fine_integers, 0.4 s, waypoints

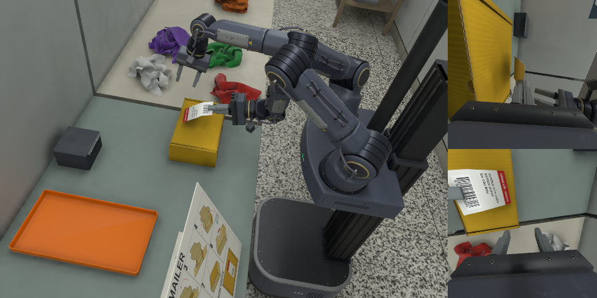R 636 -108 184, 21 0 -98, 98 1 21, 52. L 528 -20 148, 98 0 -21, 21 0 98, 0. Base. Camera 451 915 958, 1 -68 -73, -98 -13 11
63621,-10809,18435,20996,21222,2276,5184,52752,-1966,14763,13590,13620,11043,10,0,0,0

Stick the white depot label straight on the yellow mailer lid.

63623,-10750,18424,21047,21283,2115,5184,51212,-2957,14308,13572,13679,11078,6,15,-65,9
